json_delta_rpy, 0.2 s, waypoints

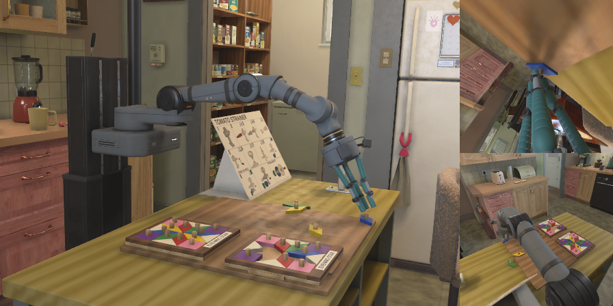R 875 -21 881, 50 -5 -86, -86 10 -51, 21. Base. Camera 1115 -1438 1256, -42 89 -17, 90 43 3

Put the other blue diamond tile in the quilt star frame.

{"arm": {"position": {"x": -2.2, "y": -0.2, "z": -9.0}, "rotation": {"roll": 0.1, "pitch": 0.0, "yaw": -0.5}}, "base": {"forward": 0.0, "left": -0.4, "turn_left": 0.0}}
